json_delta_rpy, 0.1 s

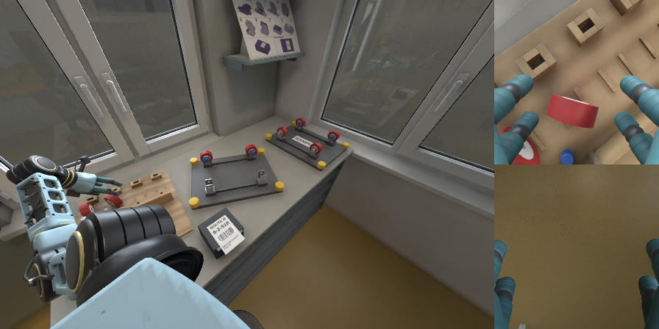R 173 -338 573, 1 0 -100, 99 16 1, 112, tips 19 -66 131, 19 66 131, -19 66 131, -19 -66 131. L 33 760 764, 41 25 -88, 64 -76 8, 71, tips 18 44 132, 19 -43 131, -19 -43 131, -19 44 131. Base. Head 44 41. Camera 110 59 1266, 54 53 -65, 70 -72 0

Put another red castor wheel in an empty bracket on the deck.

{"left": {"position": {"x": 0.9, "y": -0.6, "z": -1.7}, "rotation": {"roll": 1.0, "pitch": -0.5, "yaw": -2.6}}}
